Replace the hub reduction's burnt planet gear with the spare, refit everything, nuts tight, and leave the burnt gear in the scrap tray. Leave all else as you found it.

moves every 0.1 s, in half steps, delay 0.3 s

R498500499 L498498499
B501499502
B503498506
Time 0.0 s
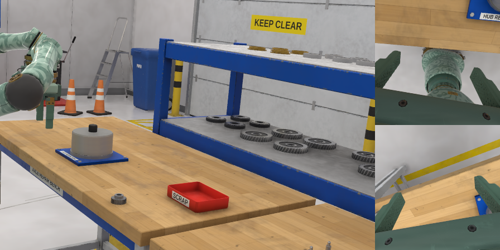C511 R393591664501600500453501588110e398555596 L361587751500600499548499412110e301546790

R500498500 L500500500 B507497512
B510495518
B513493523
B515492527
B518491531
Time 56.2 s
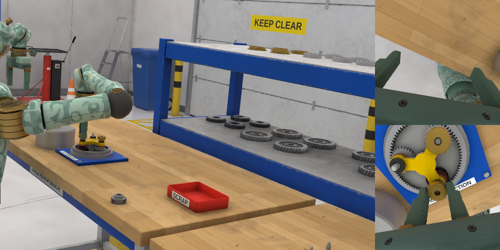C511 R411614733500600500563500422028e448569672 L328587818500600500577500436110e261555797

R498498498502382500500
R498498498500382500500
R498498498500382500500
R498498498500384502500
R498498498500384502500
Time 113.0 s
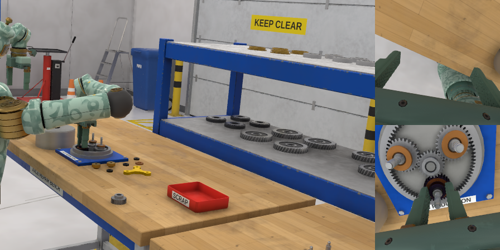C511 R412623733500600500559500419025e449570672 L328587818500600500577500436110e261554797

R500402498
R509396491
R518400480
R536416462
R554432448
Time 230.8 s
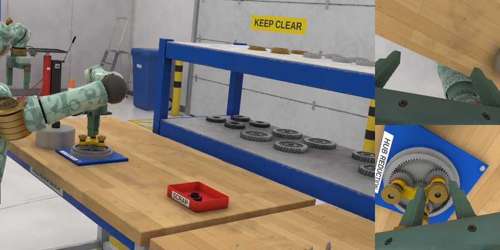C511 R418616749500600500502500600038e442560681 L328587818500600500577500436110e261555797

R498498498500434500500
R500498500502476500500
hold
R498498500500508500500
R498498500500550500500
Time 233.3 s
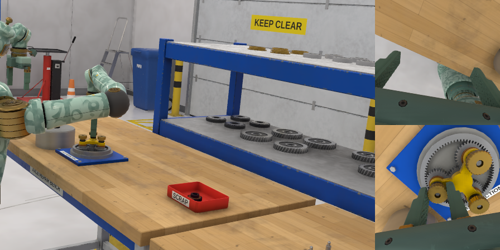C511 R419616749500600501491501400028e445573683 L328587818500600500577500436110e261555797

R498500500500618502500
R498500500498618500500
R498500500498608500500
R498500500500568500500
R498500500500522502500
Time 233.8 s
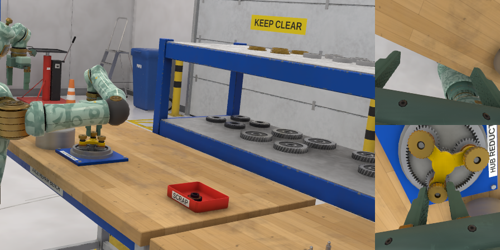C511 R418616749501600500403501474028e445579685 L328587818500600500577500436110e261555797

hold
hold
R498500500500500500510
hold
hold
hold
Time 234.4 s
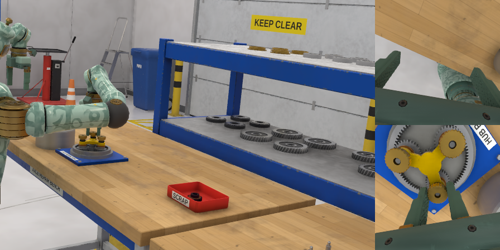C511 R418616749501600500400501494033e445581685 L328587818500600500577500436110e261555797

R500498498502474502500
R500498498502432502500
R500498498500404500500
R498498500500394498500
R498498500502392500500
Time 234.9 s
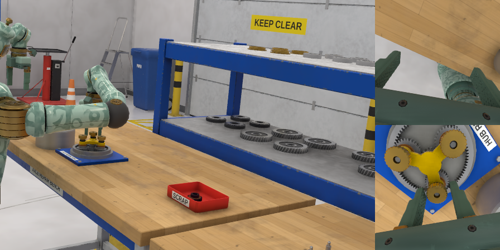C511 R418616749500600500402500479038e445580685 L328587818500600500577500436110e261555797

R500498498502392500500
R500498498502392500500
R500498500500394500500
R500498500500392500500
R498498500502394500500
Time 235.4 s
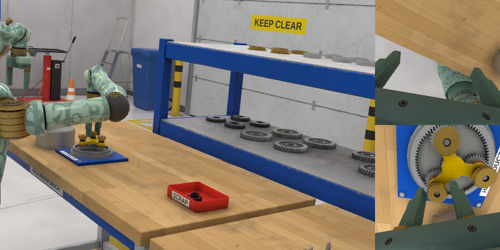C511 R418616749500600500476500403038e445574683 L328587818500600500577500436110e261555797

R498498498502392500500
R500498498500392500500e498490498
R500498500500394500500
R500500500502394500500
R500500498502392500500
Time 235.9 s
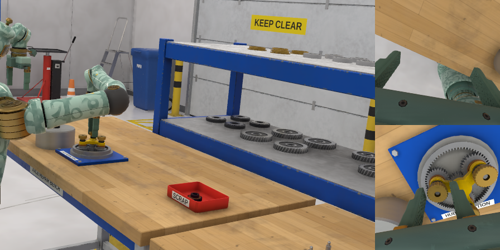C511 R418616749500600500571500430038e445569682 L328587818500600500577500436110e261555797

R500498498500392500500
R498498500500394500500
R498498500502394500500
R500498498502394500500
R500498498500394500500
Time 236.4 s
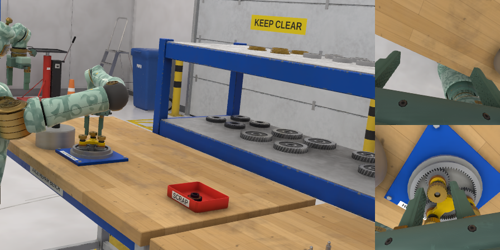C511 R418616749500600499599500515038e444565682 L328587818500600500577500436110e261555797

R498498500500416500462
R498498500500460500500
hold
hold
R500498498500526500500
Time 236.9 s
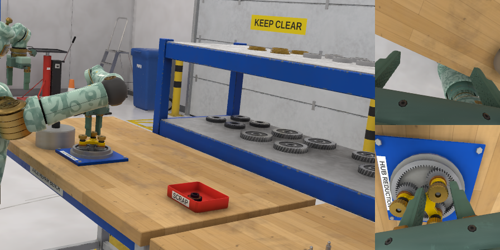C511 R418616749500600500552500586028e443562681 L328587818500600500577500436110e261555797

R500500498500570500500
R500500498500598500500
R500500498500606500500
R498500496500608500500
R498500496498608500500
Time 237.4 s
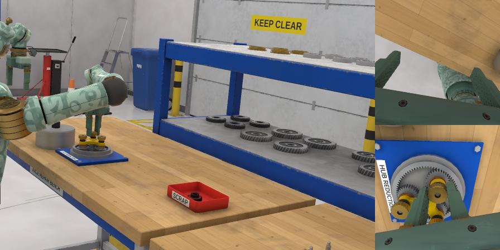C511 R418616749500600500577500563028e443563682 L327587818500600500577500436110e261555797

R498500496498606502500
R498500496500606502500
R498500496500608502500
R496500496500608502500
R496500498498608502500e504526504
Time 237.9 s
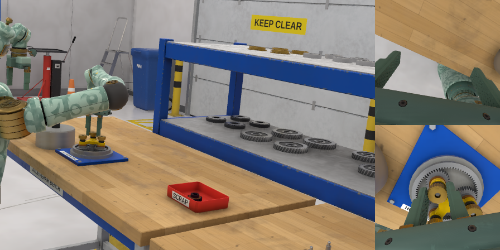C511 R418616749500600500590500457028e444567682 L328587818500600500577500436110e261555797

R496500498498606502500
R496500498500608500500
R496500498500608500500
R496500498500606500500
R496500498498608502500
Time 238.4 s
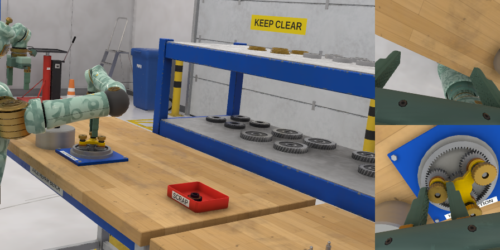C511 R419616749500600500509500400028e445572683 L328587818500600500577500436110e261555797

R496500498498608502500
R496500498498608500500
R498500498500584500500
R498500498500540500500
hold
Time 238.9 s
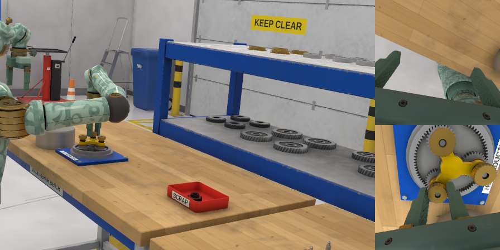C511 R418616749500600500420500441029e445578684 L328587818500600500577500436110e261555797

hold
R498500498500526500500
R498500498500546500500
R498500498498552502500
R498500500498548502500
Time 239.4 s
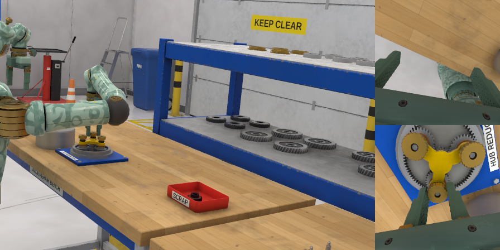C511 R418616749501600500410501457028e445579684 L328587818500600500577500436110e261555797

R498500500500530500500
hold
R498500498500504500500
hold
hold
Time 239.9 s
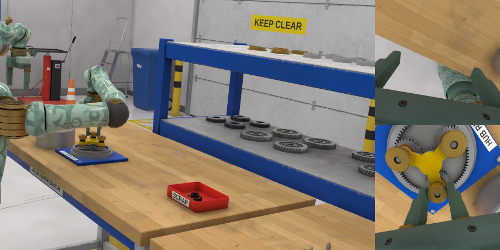C511 R418616749500600500400500492028e445581685 L328587818500600500577500436110e261555797

R498500498500502500512
hold
hold
hold
R500496500
R498478500500496500500
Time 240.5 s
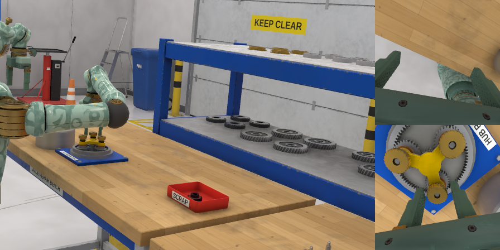C511 R418616749500600500400500494040e445581685 L328587818500600500577500436110e261555797

R496460502500484500500
R483448506500448500500
R470446515502412500500
R455458523502398500500
R442472530500396500500
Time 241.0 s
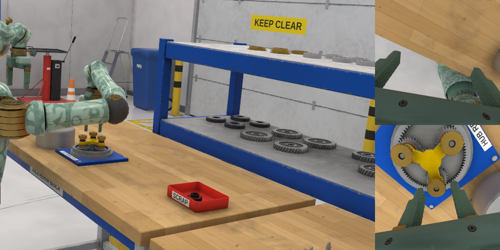C511 R417609749500600500403500475040e444575686 L328587818500600500577500436110e261555797

R436484531500396500500
R434492533502394500516e465486542
R434500533502394500500
R436506533502396502500
R436508533502396502500
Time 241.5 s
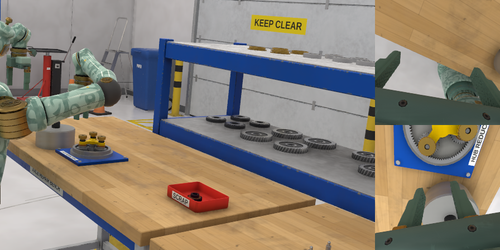C511 R402602758500600500469500405054e435565697 L327587818500600500577500436110e261555797

R438510531502396500500
R443510528502396500500
R451510525502396500500
R464508518502396500500
R475506511502402500500
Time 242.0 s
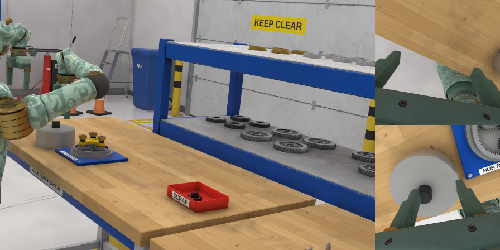C511 R385605767500600499563500423056e423561707 L328587818500600500577500436110e261555797

R487502505502440502500
R498500500502480502500
hold
hold
R498518498
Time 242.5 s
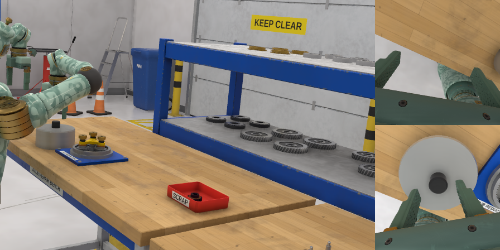C511 R379606770499600500598501479056e419560710 L328587818500600500577500436110e261555797

R498534498
R500534498
R500524498
R500512498500500498500
hold
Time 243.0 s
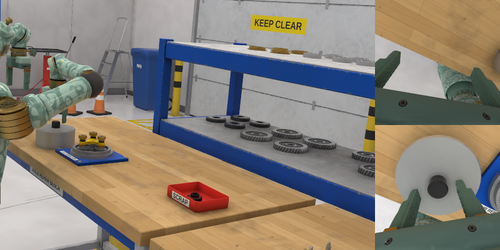C511 R379613770499600500598501479056e420563711 L328587818500600500577500436110e261555797

R498500500
R498500500500500500460
R500498498500500500460
R500498498500500500464
hold
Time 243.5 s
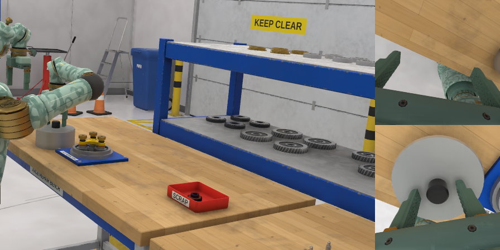C511 R379614770500600500598500479031e420564711 L328587818500600500577500436110e261555797

R500494498
R502476498
R507454495
R518432484
R533416471e518458466
R549420461
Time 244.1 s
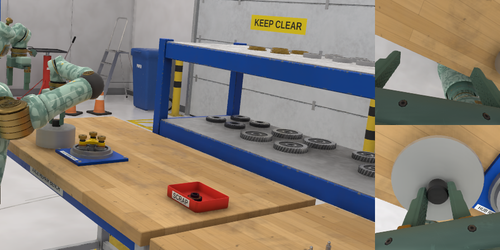C511 R380609769500600500598500479031e420561710 L328587818500600500577500436110e261555797

R562434452
R570448445
R575460442
R577470440
R577478440
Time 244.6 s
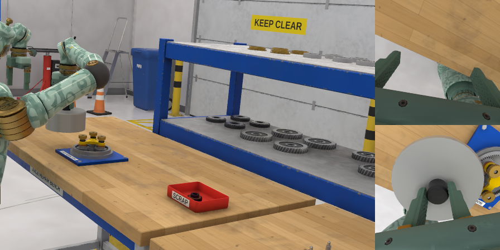C511 R394592758500600500598500479031e428552697 L328587818500600500577500436110e261555797

R575486442
R571494443
R553504457
R535510474
R517506488
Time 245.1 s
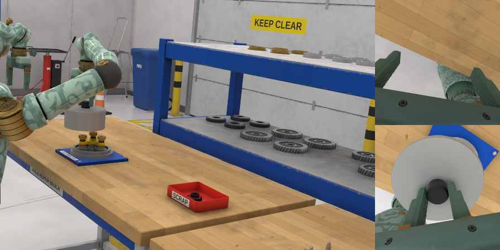C511 R414588742500600500598500479031e439550677 L328587818500600500577500436110e261555797

hold
R498496498
hold
R498498498
R498506498
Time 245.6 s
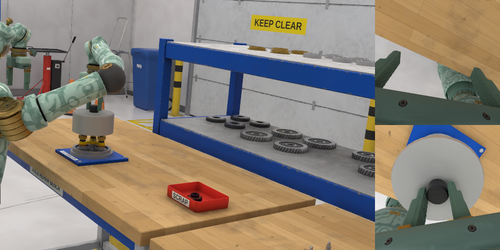C511 R419590739500600500598500479031e442551673 L328587818500600500577500436110e261555797

R498516498
R498530498
R498540498
R498542498
R500536498
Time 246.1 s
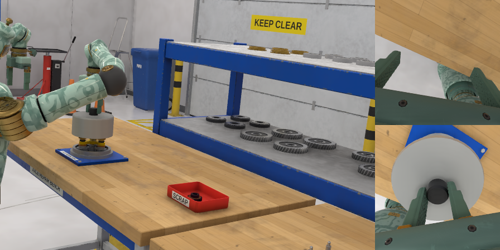C511 R419596739500600500598500479031e443554673 L328587818500600500577500436110e261555797

R500528498
R498522498
R498516498
R498510498
R498506500
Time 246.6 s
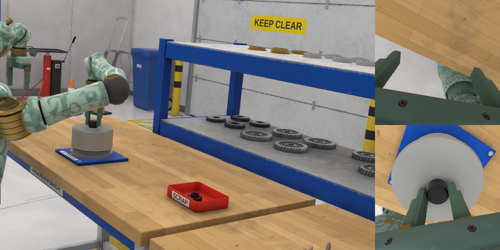C511 R419605739500600500598500479031e446561673 L328587818500600500577500436110e261555797

R498504500
hold
hold
R498502498500500500525
hold
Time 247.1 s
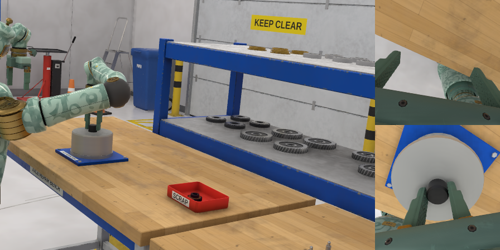C511 R419608739500600500598500479031e446562673 L328587818500600500577500436110e261555797

hold
hold
R500486498
R500466498
R495444491
R488426479
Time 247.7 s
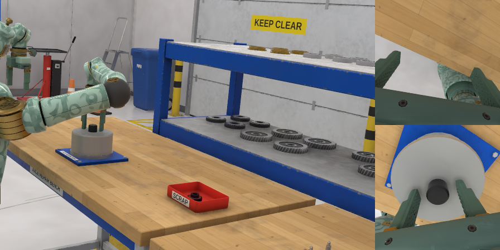C511 R419608739500600500598500479056e446562673 L328587818500600500577500436110e261555797

R482424464500500500540
R473430449500500500540
R473446449500500500539
R478464457
R487480472
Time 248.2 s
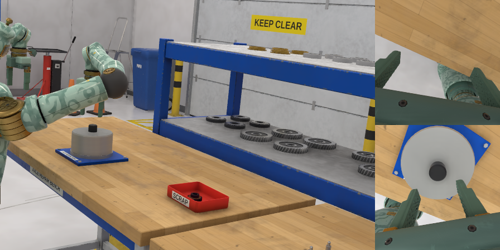C511 R416591733500600500598500479086e444552667 L328587818500600500577500436110e261555797

hold
hold
hold
hold
hold
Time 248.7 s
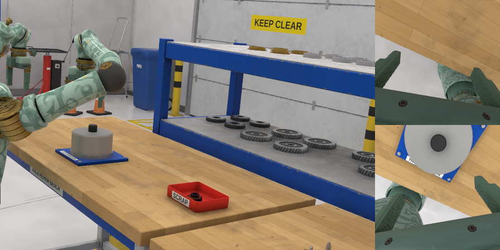C511 R412584725500600500598500478110e443549664 L328587818500600500577500436110e261555797

hold
hold
hold
hold
hold
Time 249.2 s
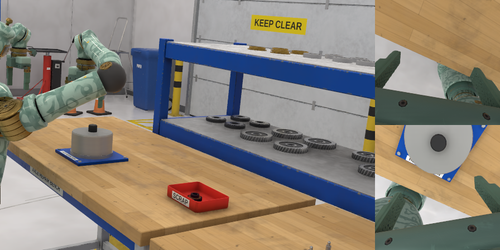C511 R412584725500600500598500478110e443549664 L328587818500600500577500436110e261555797

hold
hold
hold
hold
hold
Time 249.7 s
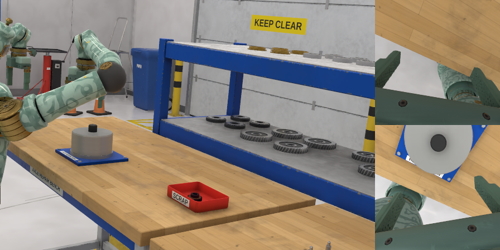C511 R412584725500600500598500478110e443549664 L328587818500600500577500436110e261555797

done
